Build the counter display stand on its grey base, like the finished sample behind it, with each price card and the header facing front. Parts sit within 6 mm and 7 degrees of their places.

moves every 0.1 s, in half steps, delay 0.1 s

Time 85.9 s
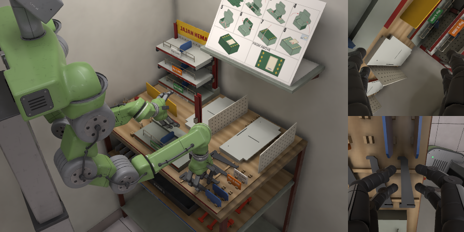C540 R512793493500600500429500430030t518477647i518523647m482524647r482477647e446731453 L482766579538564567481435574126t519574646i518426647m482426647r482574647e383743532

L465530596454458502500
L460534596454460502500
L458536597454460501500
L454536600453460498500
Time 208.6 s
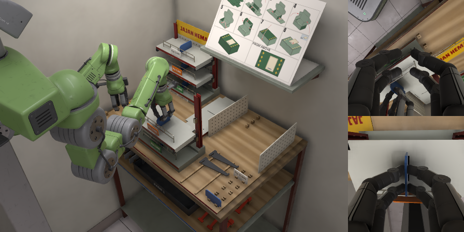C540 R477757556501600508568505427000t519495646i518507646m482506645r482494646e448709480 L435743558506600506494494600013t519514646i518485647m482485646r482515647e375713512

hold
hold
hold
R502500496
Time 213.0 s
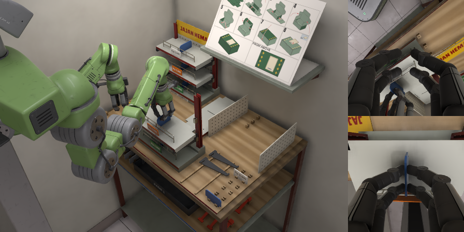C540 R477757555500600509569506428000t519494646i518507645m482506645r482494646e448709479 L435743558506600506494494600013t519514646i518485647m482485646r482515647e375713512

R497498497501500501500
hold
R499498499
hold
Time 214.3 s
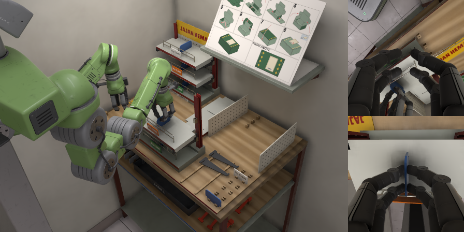C540 R477758555499600510569508428000t519494646i518507645m482506645r482494646e448710479 L435743558506600506494494600013t519514646i518485647m482485646r482515647e375713512

hold
R500498494
R503498494
R502500496
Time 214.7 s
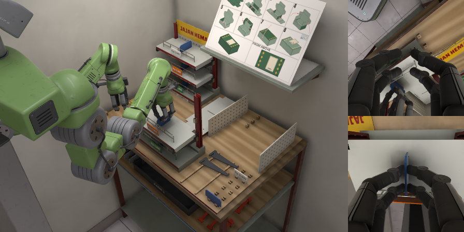C540 R477758555499599510569508428000t519494646i518507645m482506645r482494646e448710478 L435743558506600506494494600013t519514646i518485647m482485646r482515647e375713512

R499502499
R497504500
R497504500
R499508499
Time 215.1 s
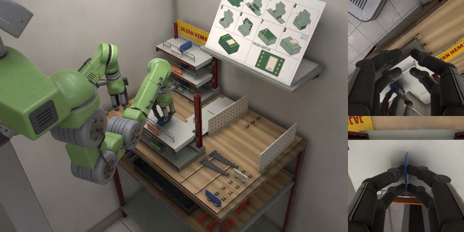C540 R477759555499600510569508428000t519494646i518507645m482506645r482494646e448710479 L435743558506600506494494600013t519514646i518485647m482485646r482515647e375713512

R501510499
R501508499
hold
hold
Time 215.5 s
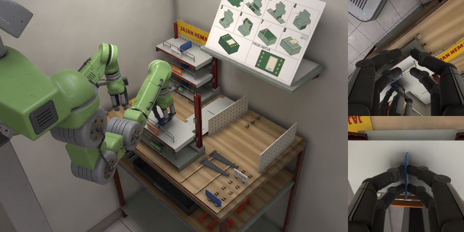C540 R477760555499599510569508428000t519494646i518507645m482506645r482494646e448711479 L435743558506600506494494600013t519514646i518485647m482485646r482515647e375713512

Rt500513493i500481490m500481490r500520489
R499500499t499500500i500499500m500499500r500501500
Rt500499500i500501500m500501500r500499500
Rt500499500i500501500m500501500r500499500
Rt500499499i500501499m500501499r500499499
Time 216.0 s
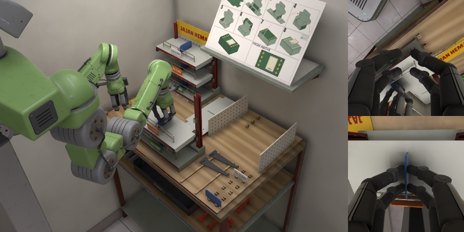C540 R477760555499599510569508428001t518492646i518509646m482509646r482491647e448711479 L435743558506600506494494600013t519514646i518485647m482485646r482515647e375713512

Rt500498500i500502500m500502500r500498500
Rt500491500i500509500m500509500r500491500
R500494497t500485500i500516501m500516501r500485500
R500476497i500512501m500513501r500487500
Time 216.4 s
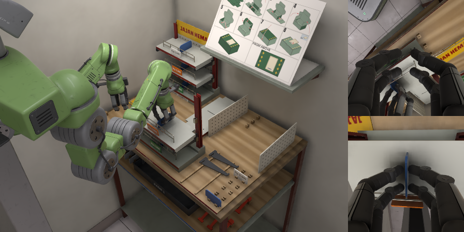C540 R477760555499600510569508428023t518481646i518519646m482519646r482482646e448711479 L435743558506600506494494600013t519514646i518485647m482485646r482515647e375713512

R500456494500504500500t500493500r500492500
R505442479499514499500i500502500m500502500
R512440458499526496500
R529452429502538493500
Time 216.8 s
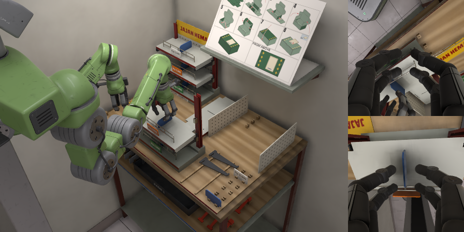C540 R479750551501600510562507421031t518477646i518523647m482523646r482477647e448707476 L435743558506600506494494600013t519514646i518485647m482485646r482515647e375713512

R542470405503548494500
R558494395502552496500
R568516400501554499500
R576538414501556501500
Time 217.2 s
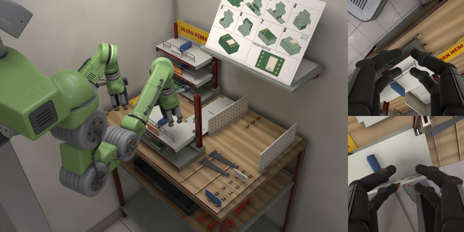C540 R490747532508599511531508405031t518477646i518523647m482523646r482476647e447711463 L435743558506600506494494600013t519514646i518485647m482485646r482515647e375713512

R578554428501560504500e512526469
R576566444501560504500 L499500501
R575574457503560506500
R574582465501560507500
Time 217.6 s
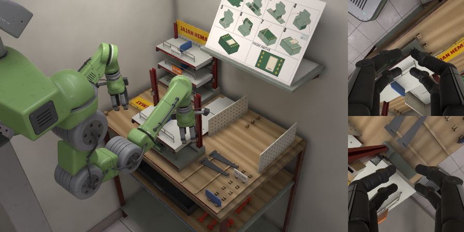C540 R506761520508599509488510401031t518477646i518523647m482523646r482476647e451717459 L435743558506600506494494600013t519514646i518485647m482485646r482515647e375713512

R574586471501558507500
R576590478498558507500
R578588481498556507500
R580574482496552507500
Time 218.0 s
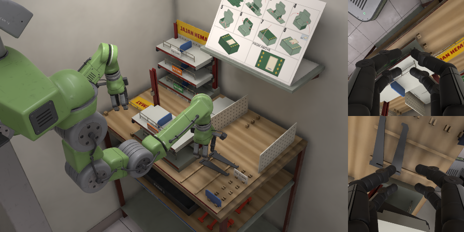C540 R524781514503600505445506417031t518477646i518523647m482523646r482476647e461722462 L435743558506600506494494600013t519514646i518485647m482485646r482515647e375713512

R575562484491544508500e538500517 Le494484497
R553554489491532505500e556492527
R524550494494520503500e533494518
R506530497
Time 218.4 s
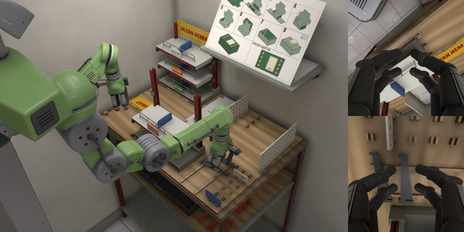C540 R534792512499600500429499429031t518477646i518523647m482523646r482476647e472721467 L435743558506600506494494600013t519514646i518485647m482485646r482515647e374711511

hold
R497496500501500499500
hold
R497500500
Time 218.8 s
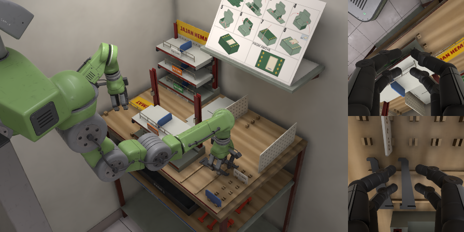C540 R534793512500600500428500430031t518477646i518523647m482523646r482476647e472721467 L435743558506600506494494600013t519514646i518485647m482485646r482515647e374711511

R497512500
R497522500
R497526500
R497522503
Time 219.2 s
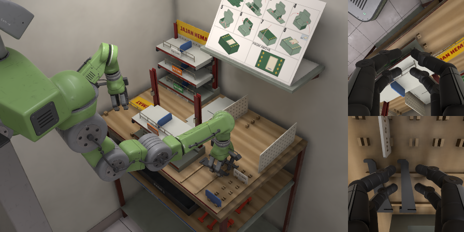C540 R534798512500600500428500430031t518477646i518523647m482523646r482476647e472722467 L435743558506600506494494600013t519514646i518485647m482485646r482515647e374711511

R497512500
R496504498
hold
hold
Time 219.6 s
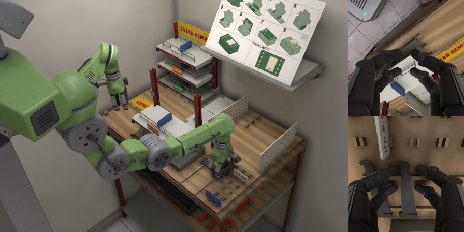C540 R534799512500600500428500430031t518477646i518523647m482523646r482476647e472722467 L435743558506600506494494600013t519514646i518485647m482485646r482515647e374711511

hold
hold
R497496500
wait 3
Rt500505500i500494500m500495500r500505500
Rt500511500i500489500m500489500r500511500
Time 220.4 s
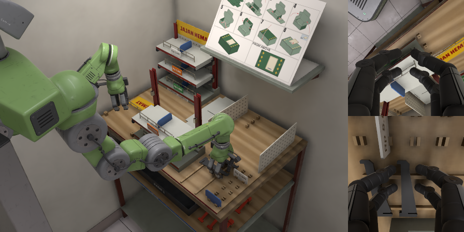C540 R534799512500600500428500430031t518477646i518523647m482523646r482476647e472722467 L435743558506600506494494600013t519514646i518485647m482485646r482515647e374711511

Rt500511500i500488500m500489500r500512500
Rt500506498i500490497m500490497r500510497
Rt500512494i500480490m500478489r500522490
Rt500520488i500470481m500465479r500533480
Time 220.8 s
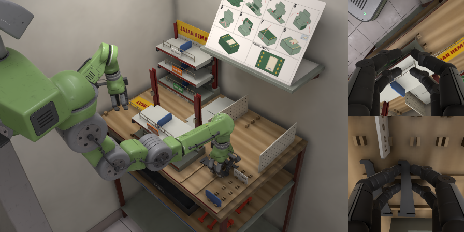C540 R534799512500600500428500430010t518486646i518512645m482516646r482484647e472722467 L435743558506600506494494600013t519514646i518485647m482485646r482515647e374711511

R499492499t500522488i500470482m500465479r500535479
R499480499r500535479
R496476498
R496486498m500465479
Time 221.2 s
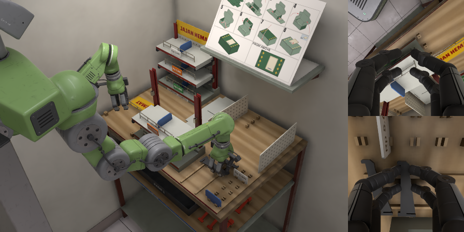C540 R534797512500600500428500430008t518487645i518511644m482515646r482485646e472722467 L435743558506600506494494600013t519514646i518485647m482485646r482515647e374711511

R497494500
hold
hold
R496474498500504492500 L500496506501492499500
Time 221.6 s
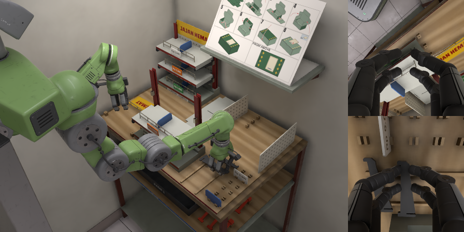C540 R534796512500600500428500430008t518487645i518511644m482515646r482485646e472722467 L435743558506600506494494600013t519514646i518485647m482485646r482515647e374711511

R493452498501506480500 L502490514500484497500
R487446495505506465500 L508478526499478499500
R483454494510508455500 L513466540500474500500
R479456492513512449500 L524448560501466501500
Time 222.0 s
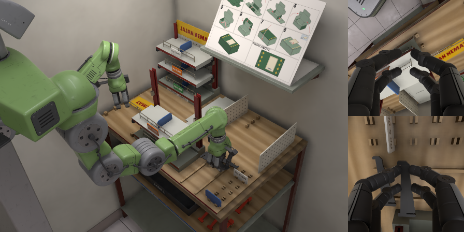C540 R533788512518598502427515433008t518487645i518511644m482515646r482485646e459728460 L437740562506600507482494598013t519514646i518485647m482485646r482515647e378708515

R476454492513514447500 L533436576501458499500
R472452494510518446500 L545430579503452497500
R468450495509520445500i500472484r500535478 L556430571503446497500
R465446495511520445500 L567434544502442496500
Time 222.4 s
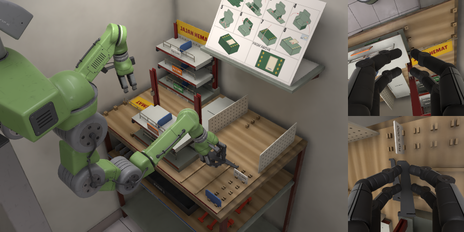C540 R529777511553585505432546444008t518487645i518511644m482515646r482485646e442734449 L444727577503600509453494588013t519514646i518485647m482485646r482515647e391696528

R462444492516520447500 L573444513503442494500
R458442490518516447500 L580458474503442494500
R454442489523510448500 L584470440503444494500
R451440486528504448500e478510465 L583484416503448494500e539450460
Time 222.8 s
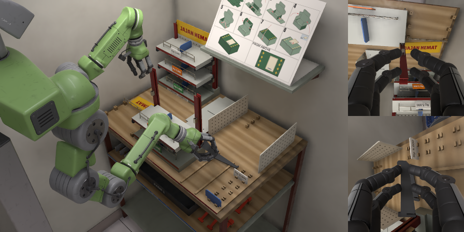C540 R521764509583555506452578460008t518487645i518511644m482515646r482485645e431738438 L463717576501599511418495558013t519514646i518485647m482485646r482515647e404688530

R448438486531500448500e471510429 L577496404502452496500e534454451
R445434486534492451500e475504422 L572502401500452494500e538480456
R442434489535484456500e480498417 L568510400500452494500e544500459
R445428494532478461500e490494454 L565510400500452494500e542502457
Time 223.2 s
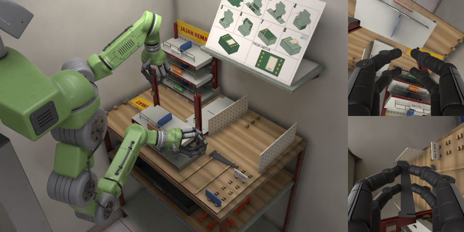C540 R512751507595526516478595477008t518487645i518511644m482515646r482485645e426738422 L477717559500599512405496531013t519514646i518485647m482485646r482515647e412681520

R449432496529476467500e495494463 L561514398499450496500e542500457
R463448499522478474500 L558518401499450496500
R479468501515482481500 L555522404499450496500
R489484503507490487500e495498489 L550526408499452496500e539510460
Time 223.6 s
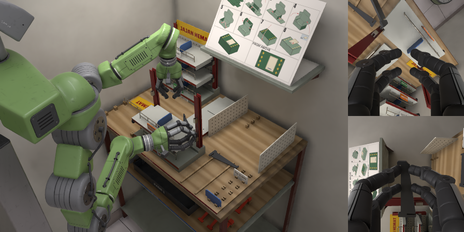C540 R503738507594500534502600495008t518487645i518511644m482515646r482485645e424737411 L491721536497599511400498491013t519514646i518485647m482485646r482515647e421682511

Re500500500 L545530416499456496500e534510463
R496498501500498500500e500498500 L531536440499468496500e523518472
Re499496499 L516536465499480496500e512524483
Ri500473485m500464478 L503524486500490497500
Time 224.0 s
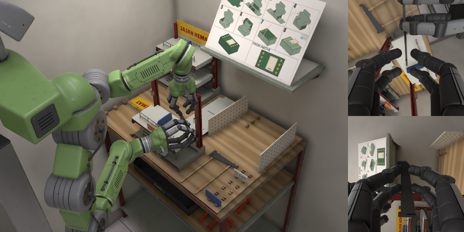C540 R503737507593498536504600496008t518487645i518511644m482515646r482485645e424737410 L499728523496599510405500468013t519514646i518485647m482485646r482515647e427684505

L497508497500496497500
L496500498
hold
L496500498
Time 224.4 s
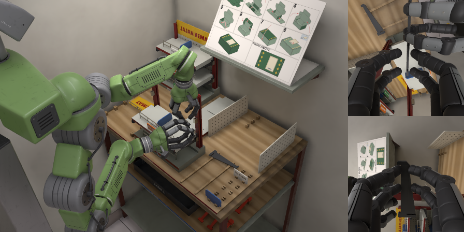C540 R503737507593498536504600496008t518487645i518511645m482515646r482485645e424736410 L499729522497599510406501466013t519514646i518485647m482485646r482515647e427686505

L496510501
L494522503
L491528503499500499500
L490524504
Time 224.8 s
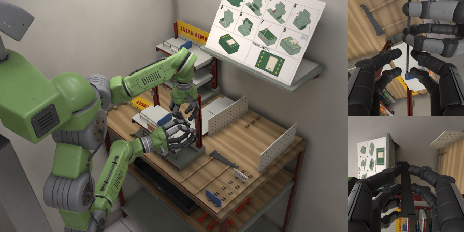C540 R503737507593498536504600496008t518487645i518511645m482515646r482485645e424737410 L499733522497599510406501466013t519514646i518485647m482485646r482515647e426689505

L491514503
hold
hold
Lt500497500i500503500m500502500r500496499
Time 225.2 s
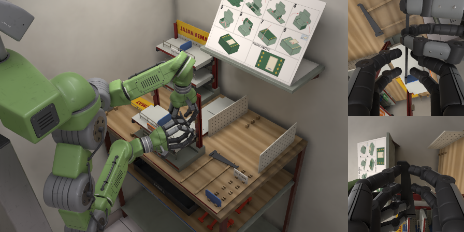C540 R503737507593498536504600496008t518487645i518511645m482515646r482485645e424736410 L498735523498600509406501466013t519514646i518485647m482485646r482515647e425691505

Lt500495500i500505500m500504500r500494499
Li500505500m500504500
Lt500495500i500505500m500505500r500495500
Lt500495500i500505500m500505500r500496500
Lt500495500i500505500m500505500r500495500
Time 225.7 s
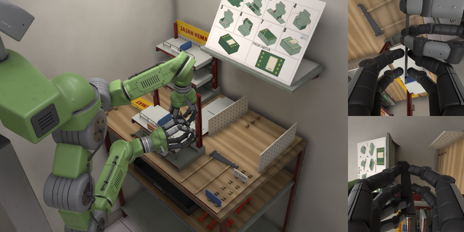C540 R503737507593498536504600496008t518487645i518511645m482515646r482485645e424737410 L498735523498600509406501466002t519509647i518490647m482490646r482509647e425691506

Lt500501500i500501500m500505500r500500499
R497498500501500499500 Lt500490495i500515493m500513494r500486493
Ri500473486r500535478 Lt500480489i500528483m500526484r500473484
Lt500473483i500537474m500534475r500463475
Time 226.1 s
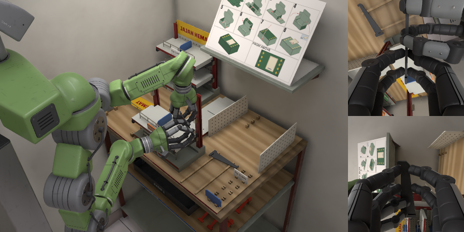C540 R503737507593498536504600496008t518488645i518511645m482515646r482485645e424737411 L498735523498600509406501466000t519507646i518493646m482493646r482507646e425691506

Li500536475m500533477
Lr500465476
hold
Lt500475485
hold
R496500498t500515493i500479490m500471485r500528485
Rt500505498i500492497m500489496r500510496
R496498498t500499500i500501500m500501500r500500501
R496498498t500499500r500499500
Rt500499500i500502500m500502500r500499500
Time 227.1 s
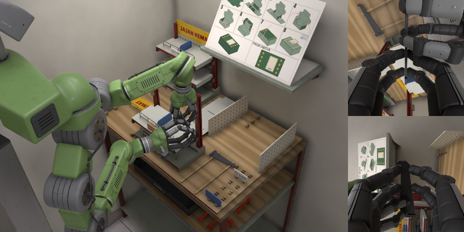C540 R503737507593498536504600496011t518486645i518513645m482517646r482483646e424737410 L498735523498600509406501466000t519506646i518493646m482493646r482507646e425691505

Rt500498500i500502500m500502500r500499499
Rt500495500i500507500m500505500r500496499
Rt500493501i500508501m500505500r500494500
R493498498i500507501
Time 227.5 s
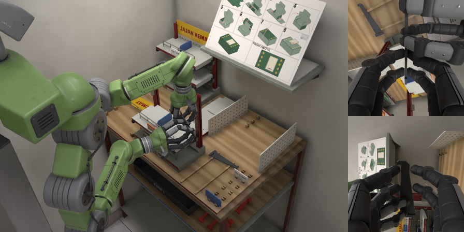C540 R503737507593498536504600496022t518481645i518519646m482521646r482480646e424737410 L498735523498600509406501466000t519506646i518493646m482493646r482507646e425691505

R479498492r500497501
R462500486t500498500i500502500
R452504482496500498500t500499500i500502500
R452512482490498498500
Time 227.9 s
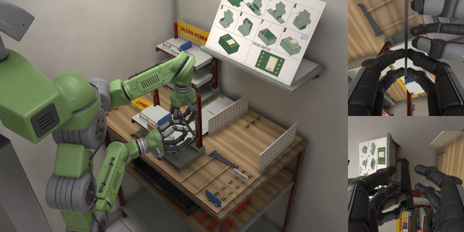C540 R497738505593498536504600495029t518477646i518523646m482523646r482476647e426735406 L498735523498600509406501466000t519506646i518493646m482493646r482507646e425691505

R469530488482496498500
R489550494472494496500
R503560500459492495500
R508562503451490494500 L494498503
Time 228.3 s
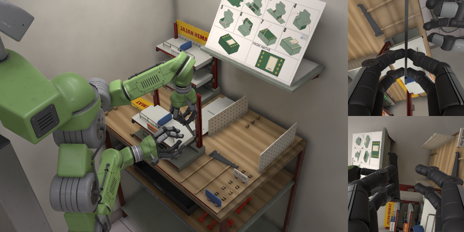C540 R494749503592504540508596471030t518477646i518524646m482523646r482476647e427734403 L498735523498600509406501466000t519506646i518493646m482493646r482507646e425691506

R510558502448488494500 L484498515500506500500
R510556502446488496500 L471498533500516500500
R510560502446488496500 L450496558500528500500
R510564504449488496500 L434494579500538500500
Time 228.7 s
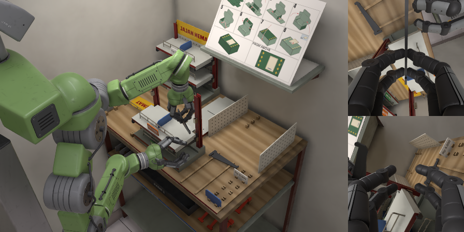C540 R497762504588517543515578439031t518477646i518524646m482523646r482477647e423734404 L492735531499600510402501480000t519506646i518493646m482493646r482507646e421694509

R510560504459490495500 L427494589500546500500
R508546503469494496500 L428496590501554501500
R503526500 L433496583501558501500
R499508499 L436496578501560501500
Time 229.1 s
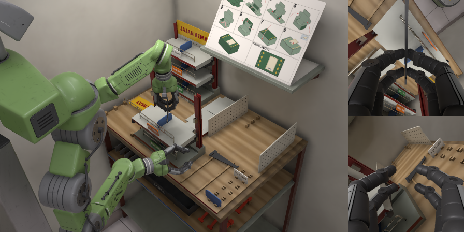C540 R499770505587523543519565426031t518477646i518524646m482523646r482477647e422735407 L478734549503600509402502518000t519506646i518493646m482493646r482507646e409698516

R497500497500500500500 L436494578501560501500
L434496579501558501500
L430496586501556501500
L428498590501554501500e459488539
